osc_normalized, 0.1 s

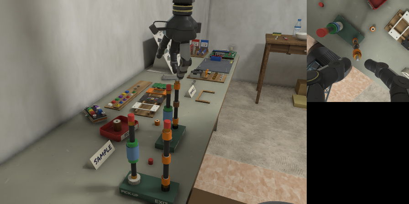R 541 167 259, 5 -3 -100, 76 -64 6, 25, tips 0 -25 176, 30 125 157, 0 23 178, -30 125 157. Camera 180 830 499, 51 -74 -43, -82 -57 0

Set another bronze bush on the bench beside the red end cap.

[0.000, 0.001, -0.054, 0.000, 0.000, 0.000, 0.67, 0.000, 0.000, 0.000, 0.000, 0.000, 0.000, 0.000, 0.000, 0.000, 0.000, 0.000, 0.000]
